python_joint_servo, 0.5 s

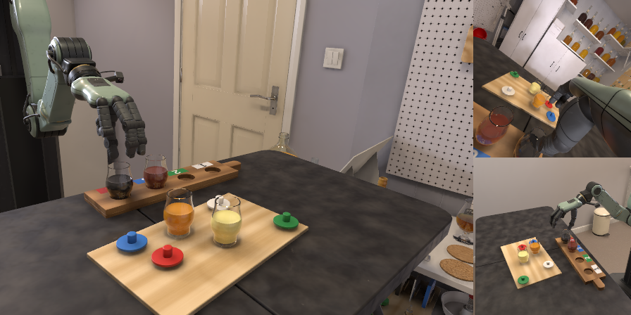R joints 12 4 130 3 -77 -2, 606 -84 1063, 35 -5 -94, 92 -16 35, 82, tips 20 5 148, 30 106 150, 8 106 150, -13 48 79. Torso joints 713. Camera 1181 -499 1293, -54 77 -32, 80 59 7
arm.servo_j([0.215, 0.073, 2.269, 0.046, -1.341, -0.033])
arm.gripper.move(0.082)
arm.move_thumb(0.020, 0.005, 0.148)
arm.move_index(0.030, 0.106, 0.150)
arm.move_middle(0.008, 0.106, 0.150)
arm.move_ring(-0.013, 0.048, 0.079)
torso.move(0.713)

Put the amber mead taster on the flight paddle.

arm.servo_j([0.150, 0.345, 1.939, -0.104, -1.303, 0.097])
arm.gripper.move(0.081)
arm.move_thumb(0.020, 0.007, 0.149)
